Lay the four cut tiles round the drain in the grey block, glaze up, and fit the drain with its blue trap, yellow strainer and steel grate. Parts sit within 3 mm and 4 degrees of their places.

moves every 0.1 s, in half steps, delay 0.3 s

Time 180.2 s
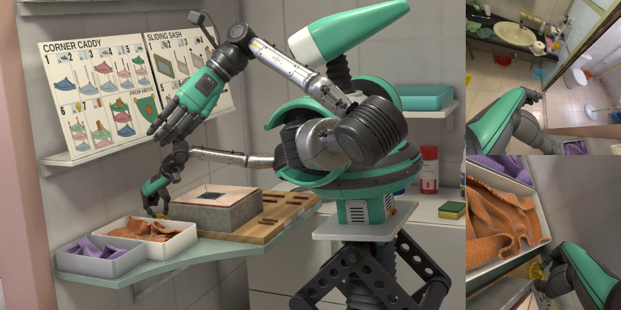C512 R431641711506595531400508498012t515528625i515565626m506544574r490540566l479539560e535606705 L463544562435557550533462587096t515512623i521394624m504394625r487393622l472396602e554548507

Rt500506500i500494500
hold
Rt500506500i501494500
Rt500506500i501494500
Rt500505500i501494500
Rt500505500i501494500
Rt500503499i500496499
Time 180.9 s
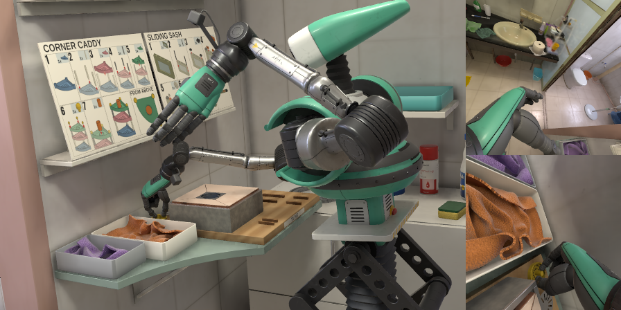C512 R431642711506595531400507498003t515534625i516559626m506544574r490540566l479539560e535606705 L463544562435557550533462587096t515512623i521394624m504394625r487393622l472396602e554548507

Rt500508497i501492497m500500498r500500498l500500498
Rt501513495i502488494m500500497r500500497l500500497
Rt501514495i502487495m500500497
Rt501515495i502486495m500500497r500500497l501500497
R500498500i502485495m500500497r500500497
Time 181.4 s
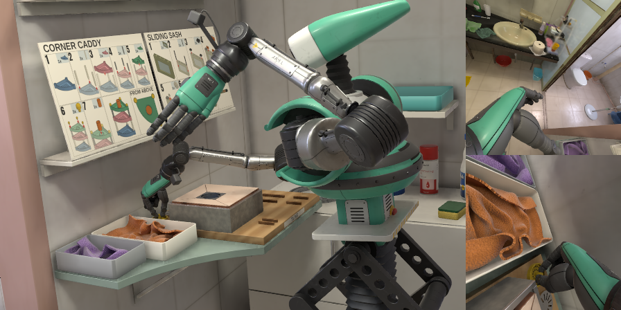C512 R431641711506595531400507498000t515537625i516556626m506544573r490540565l479539559e535606705 L463544562435557550533462587096t515512623i521394624m504394625r487393622l472396602e554548507

R500496500t502514495m500500497l501501498
R500496500i503485494m500500497r500500497l500501498
R500482500t502515495i503485494m500500497l500500498
R502458500m500500497r500501497l500500498
R508434500t502513496i501488495m500500497l500501498
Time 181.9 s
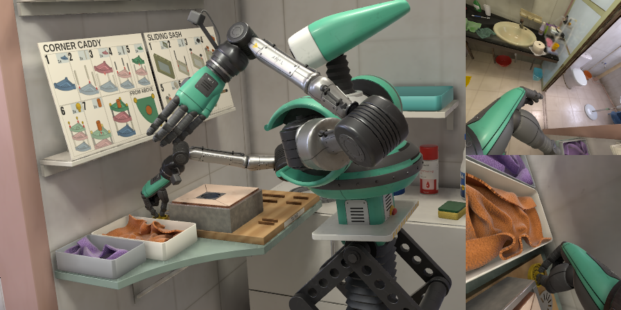C512 R431641711506595531400507498000t515538624i516555626m506544568r490540561l479540555e535606705 L463544562435557550533462587096t515512623i521394624m504394625r487393622l472396602e554548507

R516422499t502510496i501489496m500500497r500501498l500501498
R526422497t502511496i502488495m500501498r500501498
R522452497i502488495r500501499l500501499
R510484500m500501499r500501499
Rt502512496r500502499
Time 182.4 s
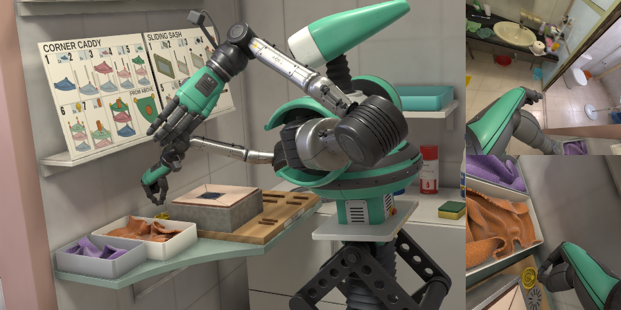C512 R433628710506595532400507497000t514542623i517551625m507544564r490541557l478541552e534603708 L463544562435557550533462587096t515512623i521394624m504394625r487393622l472396602e554548507

R500500500r500501500
Rt502508497i502493497m500499501l500500501
Rt501498499i500503500m500498504r499500503l501498503
Rt501489500i499513501m500497508r500498508l501497505
Rt500487501i498514501m500500506r500498506l500499504
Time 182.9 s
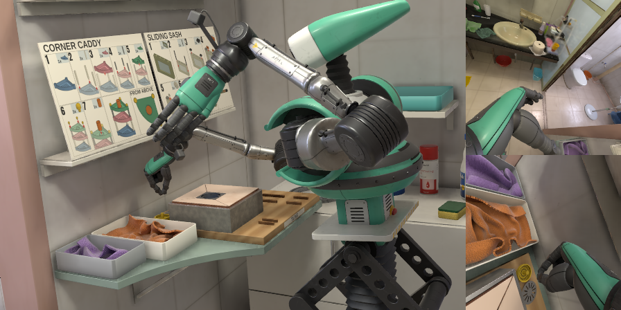C512 R435624710506595531400507497000t514541624i517551625m507545563r490543556l478542551e535603709 L462544562435557550533462587096t515512623i521394624m504394625r487393622l472396602e554548507

Rm500500504r500499503l500499503
Rm500500502r500500502
Rt500499500i499502500m500499503r500500502l501500502
Rm500500502
Rm500500502r500500502l501500502
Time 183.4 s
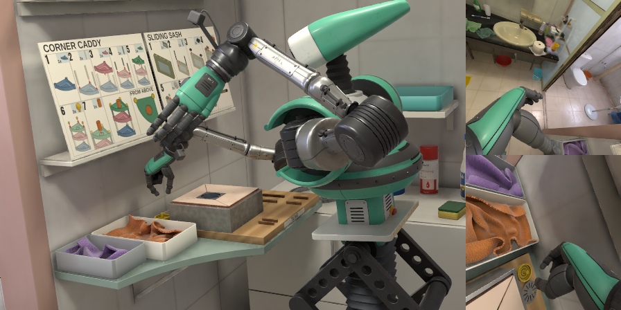C512 R435624710506595531400507498011t515528624i516565626m507543571r490541564l478539557e535603709 L463544562435557550533462587096t515512623i521394624m504394625r487393622l472396602e554548507

Rm500501502l500500502
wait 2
R497518507495500503500t500499500i500501500
R495536513489500504500
R494550520483500506500
R494550520483500508500
R495546515485500507500
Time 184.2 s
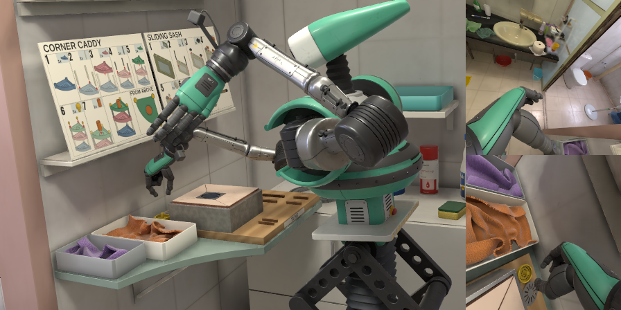C512 R435627711505596528400506497013t515528624i515567626m507543574r490541566l479539560e536604709 L463544562435557550533462587096t515512623i521394624m504394625r487393622l472396602e554548507

R494534511489500504500
R497518507
hold
hold
hold
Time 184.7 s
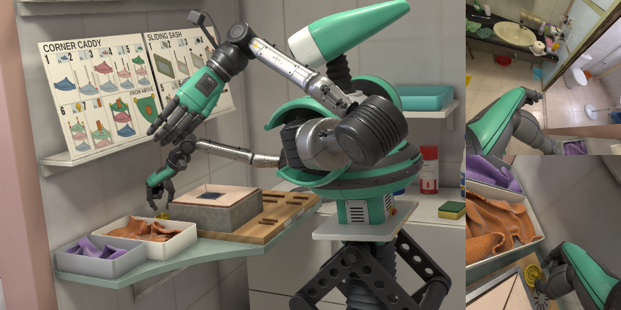C512 R433637714501599517400501497013t515528624i515567626m507544574r490541566l479539560e539608709 L463544562435557550533462587096t515512623i521394624m504394625r487393622l472396602e554548508

hold
R500510502498500500500
R498522502
R498526502
R500520500
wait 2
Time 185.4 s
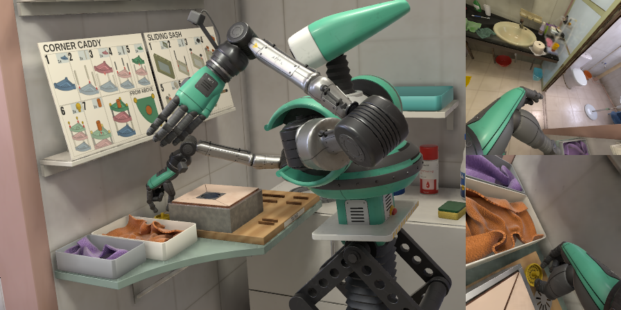C512 R433640715501599516400501497013t515528624i515567626m507544574r490541566l479539560e539608709 L463544562435557550533462587096t515512623i521394624m504394625r487393622l472396602e554548507

Rt501503499i500497499
Rt501507498i501492498m500500498r500500498l500500498
Rt501508498i501491498m500500497r500500497l501500497
Rt501510498i501490497m500500497
R500500500t501508498i501492497m500500497r500500497l501501497
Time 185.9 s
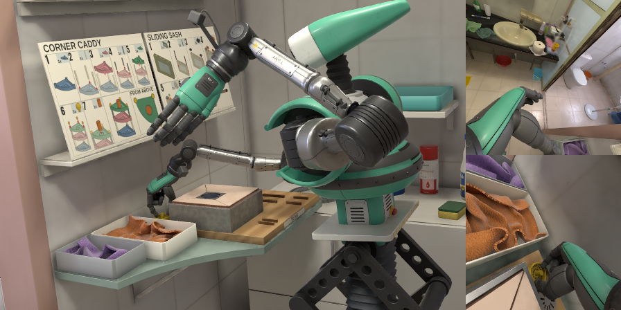C512 R433642715501599516400501497011t515529624i515566625m507544574r490541566l479539560e539609708 L463544562435557550533462587096t515512623i521394624m504394625r487393622l472396602e554548507

Rt499493502i499506502m499500503r500500503l500500503
Rt500497501i500501501m499500502r500500502l500500502
Rt501503499i501496499m500500499r500500499l499500500
Rt501511497i502488496l500500497
R500498500t499498501i499503501m500500502r500500502l500500501
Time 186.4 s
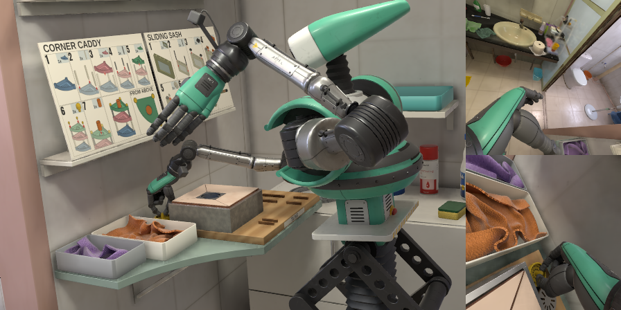C512 R433642715501599516400501497003t515534623i516560624m506543572r490540564l479539558e539609708 L463544562435557550533462587096t515512623i521394624m504394625r487393622l472396602e554548507

R500496500t499498501i499504501m500500503r500500503
R500494500t500504500i500498500m500500501r500500501l501500501
R500490500t501511497i501490497m500500497r500500497l501500497
R500474500t501511497i501489497l501500497e499488515
R502452500t501510497i502490497m500500497r500500497e499476525
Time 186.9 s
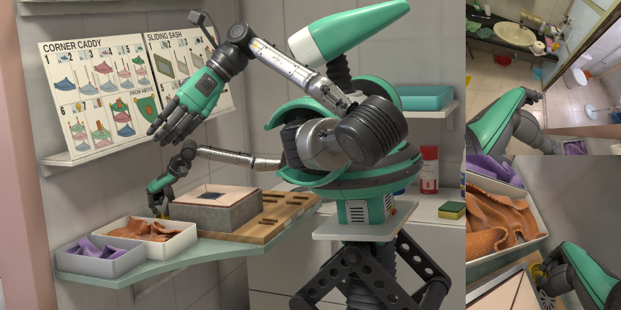C512 R433642715501599516400501497003t515534623i516560624m506543574r490540565l478539559e539609709 L463544562435557550533462587096t515512623i521394624m504394625r487393622l472396602e554548507

R508432498t501510497m500500497r500500497l500500498e499474525
R516418497t501511497m500500497l500500498
R525422493500500500500i501490497m500500497r500500497l500501498
R532432489m500500497r500501497l500501498
R540450487t501511496i501488496m500500497l500501498
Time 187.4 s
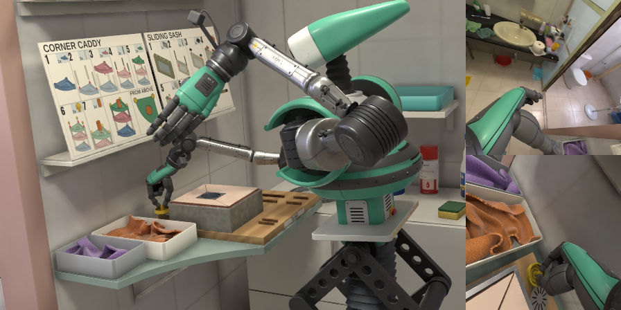C512 R434631715500599516400501497000t515537623i517557624m507544569r491540561l479539555e539604713 L462544563435557550533462587096t515512623i521394624m504394625r487393622l472396602e554548508

R548464484500500500500
R561480481t502512496m500501498r499501498l500501499
R573492476
R584502474
R593508474
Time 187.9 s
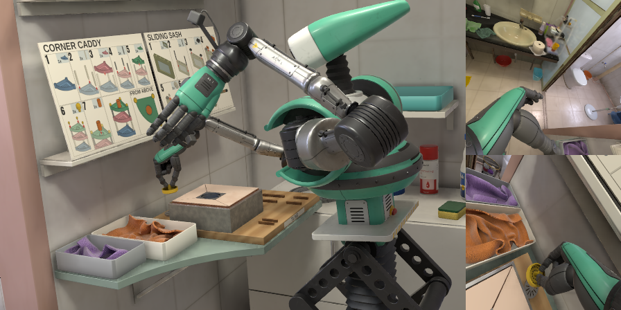C512 R444617711499599517400500497000t515537623i516557625m507544565r491541557l479541552e544606717 L462544562435557550533462587096t515512623i521394624m504394625r487393622l472396602e554548508

R588510481m500500499r500501499l500501499
R576510490
R559510498
R541510501
R521506504
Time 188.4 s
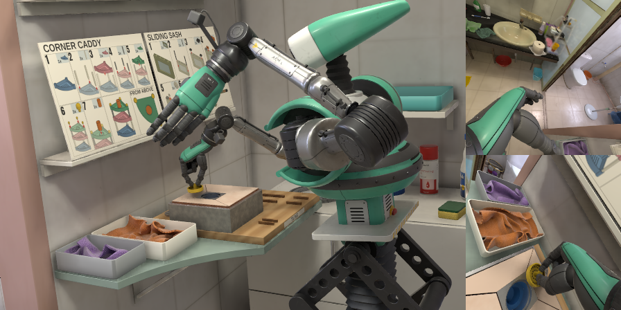C512 R465617706499599517400500497000t515537623i516557625m507545563r490542556l478542551e560613722 L463544562435557550533462586096t515512623i521394624m504394625r487393622l472396602e554548508

R508502500
hold
hold
hold
R500520502499500504500
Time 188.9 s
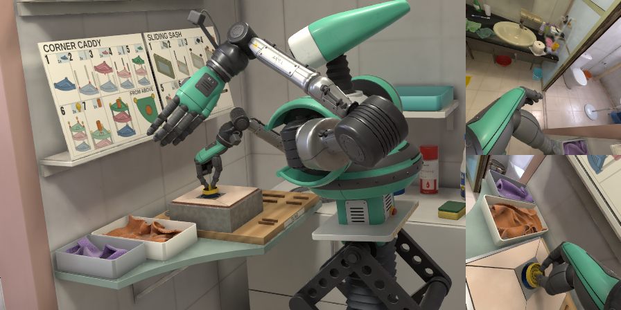C512 R473619706500599516400500497000t515537623i516557625m507545563r490543556l478542551e565615723 L463544562435557550533462587096t515512623i521394624m504394625r487393622l472396602e554548508

R501540504498500511500
R503546503
R502536502499500504500
R500522500
hold
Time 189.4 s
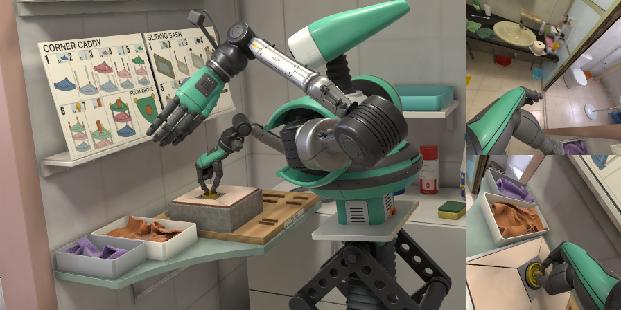C512 R473625706496599515400496497000t515537623i516557625m507545563r490543556l478542551e570618722 L463544562435557550533462587096t515512623i521394624m504394625r487393622l472396602e554548508

hold
hold
Rt501509497i502491497
Rt500503499i500497499
Rt500499500i500501500
Rt500499500
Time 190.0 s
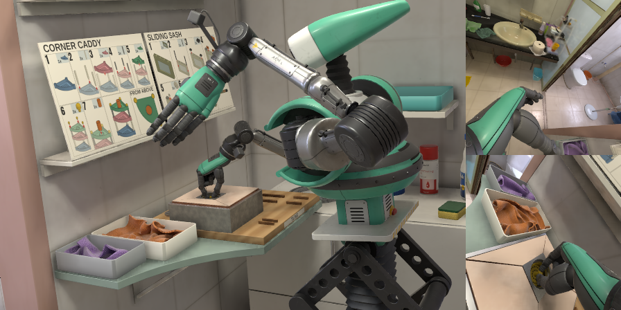C512 R473628706495599515400495497000t515537623i516557625m507545563r490543556l478542551e572618722 L463544562435557550533462587096t515512623i521394624m504394625r487393622l472396602e554548508

Rt500498500i500502500
Rt500498500
Ri499502500
Rt500498500m500500502r500499502l500499501
Rt500498500i499502500m500497504r500498506l501497503
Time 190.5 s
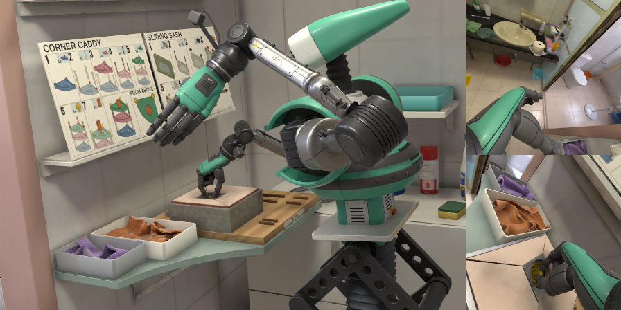C512 R473628706495599515400495497003t515535624i516559625m507545563r490543556l478542551e572618722 L463544562435557550533462587096t515512623i521394624m504394625r487393622l472396602e554548508

R500498500t500498500i500502500m500499507r500499505l501498506
R500494500m500500504r500499503l500499504
R500488500t500499500m500500503r500500502l500500502
R500484500m500500502r500500502l500500502
R500478500r500500502
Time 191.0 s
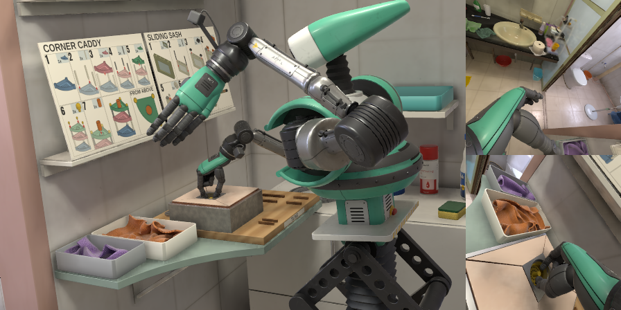C512 R473628706495599515400495497006t515532624i516562625m507543569r490541561l478540555e572618722 L463544562435557550533462587096t515512623i521394624m504394625r487393622l472396602e554548508

R500474500m499500502r500500502
R500480500m499500502r500500502l500500502
Rm500500502r500500502
Rt500499501m500500502r500500502
Rl501500501
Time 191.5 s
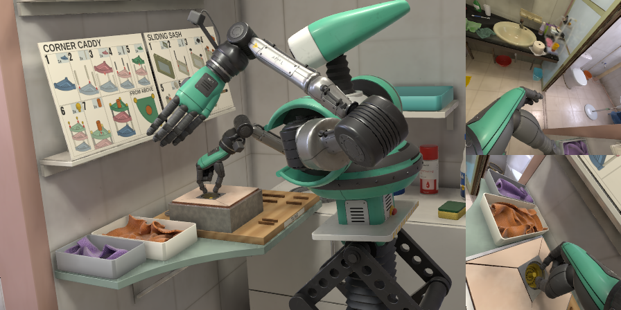C512 R473623706495599515400495497006t515532624i516563625m506543571r490541564l478540558e569617722 L463544562435557550533462587096t515512623i521394624m504394625r487393622l472396602e554548508

R500496500t500495500i499504500m500501502l501499501
R497484503498502500500t500490500i499510500
R490470508498504500500t501486500i500515500
R479472515496506499500t501488500i500512500
R464482524491510498500
R445494538485516497500t500497500
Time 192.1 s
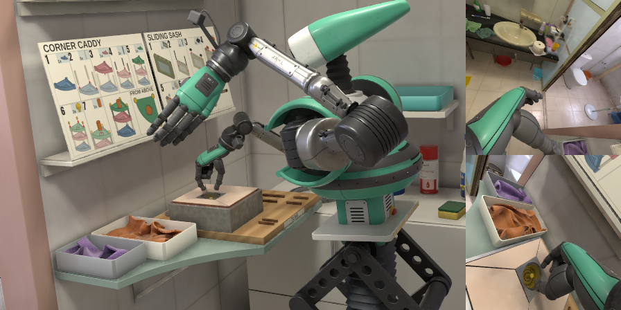C512 R472620707495599514400495498021t515522624i515572625m506544574r490541566l479539560e567616723 L463544562435557550533462587096t515512623i521394624m504394625r487393622l472396602e554548508

R427502552479522496500
R418508558475524497500
R419510560473526500500
R428510554476524503500
R440514545478520505500
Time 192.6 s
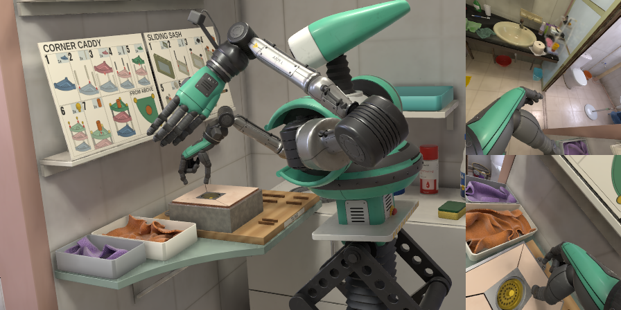C512 R457618716500600500401500513031t515515624i515578625m506544574r490541566l479539560e554611720 L463544562435557550533462587096t515512623i521394624m504394625r487393622l472396602e554548508

R454524534482516504500
R465538526486512503500
R476554520491508504500
R486564513495506503500
R495560505
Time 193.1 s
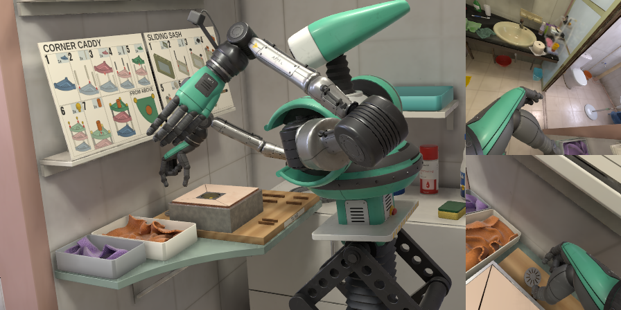C512 R442624726497598482404503529031t515515624i515578625m506544574r490541566l479539560e545607717 L463544562435557550533462587096t515512623i521394624m504394625r487393622l472396602e554548508

R498544500
R500526500500500500500
hold
hold
hold
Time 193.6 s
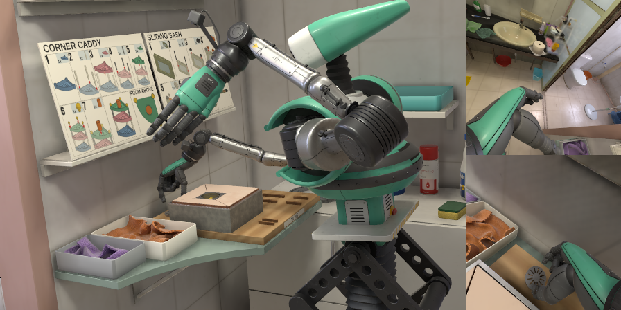C512 R441636728496598479405502532031t515515624i515578625m506544574r490541566l479539560e546610715 L463544562435557550533462587096t515512623i521394624m504394625r487393622l472396602e554548508

hold
R500516500
R498532500500498502500
R498536500
R500526500
R500514500
hold
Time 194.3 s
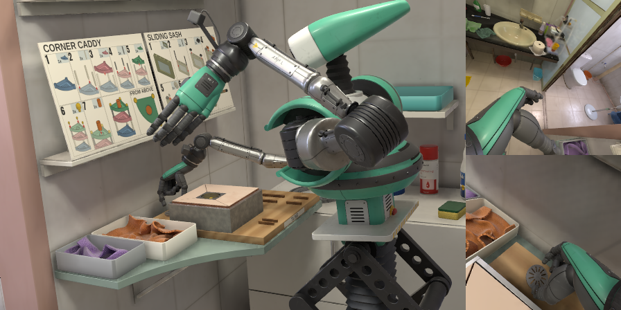C512 R440641728495598479405502531031t515515624i515578625m506544574r490541566l479539560e547611714 L463544562435557550533462587096t515512623i521394624m504394625r487393622l472396602e554548508

R500500500
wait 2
R500500500
R500502500500502498500
R500504500
R500504500
hold
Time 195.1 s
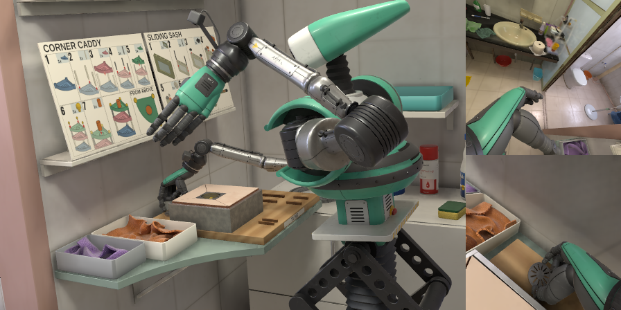C512 R440643728495598479405502531031t515515624i515578625m506544574r490541566l479539560e547612714 L463544562435557550533462587096t515512623i521394624m504394625r487393622l472396602e554548508

R502504500
R500500500
hold
Ri500500501
hold
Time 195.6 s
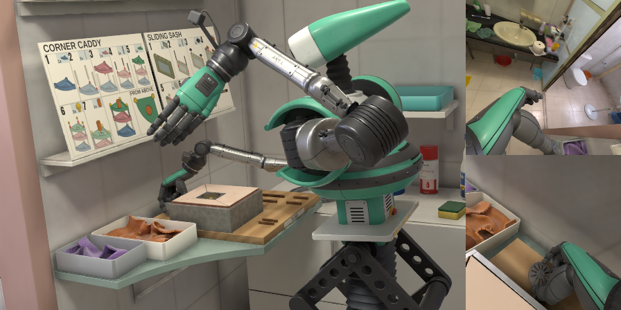C512 R440644728495598479405502532031t515515624i515578625m506544574r490541566l479539560e547612713 L463544562435557550533462587096t515512623i521394624m504394625r487393622l472396602e554548508

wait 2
Rt500504500i500496500
R502500500t500505500i500494500
Rt500505500i500493500
Rt500504500i500493499
Rt500504500i500498499
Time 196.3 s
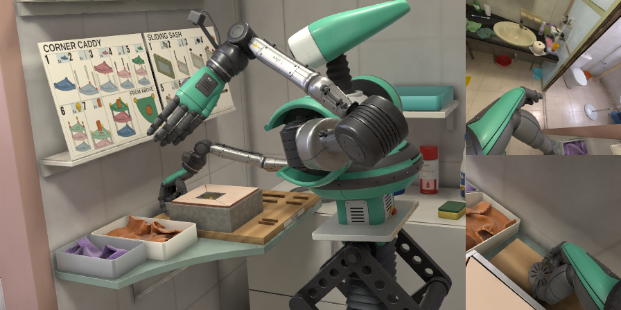C512 R440644728495598479405502531028t515518624i515576626m506544574r490541566l479539560e547612713 L463544562435557550533462587096t515512623i521394624m504394625r487393622l472396602e554548508

Rt500501500
Rt500508498i501489498m500500499r500500499l500500499
Rt501515496i502480496m500500497r500500497l500500497
Rt502521495i503474494l501500497
R500500500m500500497r500500497
Rm500500497r500500497l501501497
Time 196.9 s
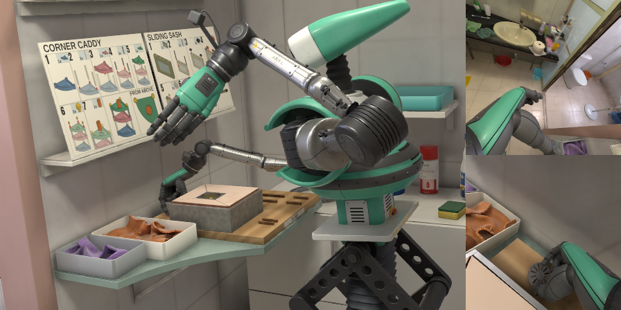C512 R440644728495598479405502531024t515520624i515574625m506544573r490541565l479539559e547612714 L463544562435557550533462587096t515512623i521394624m504394625r487393622l472396602e554548508

Rm500500497
Rm500500497r500500497l500500498
R500500500m500500497r500500497l500500498
R500498500
Rm500500497r500501498l500501498
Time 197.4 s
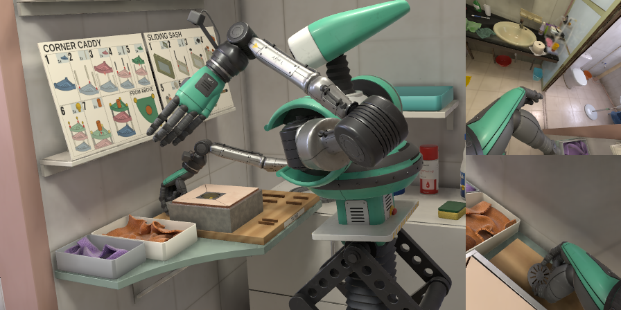C512 R440644728495598479405502532025t515519625i515573626m507544568r490540560l479540555e547612714 L463544562435557550533462587096t515512623i521394624m504394625r487393622l472396602e554548508

R500490500
R500468500t501523494m500500497r500501498
R502440498m500501498r499501499l500501499
R507416494
R514404489500498498500
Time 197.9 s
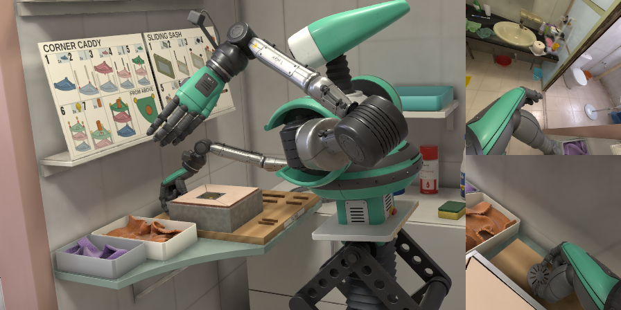C512 R440641728496598479405502532025t515519625i515572626m507544564r490541557l479540552e546611714 L462544563435557550533462587096t515512623i521394624m504394625r487393622l472396602e554548508

R523406481497498497500r500501499l500501499
R529418473497500495500
R538436465496500493500
R546450457498500490500
R560462446498500490500
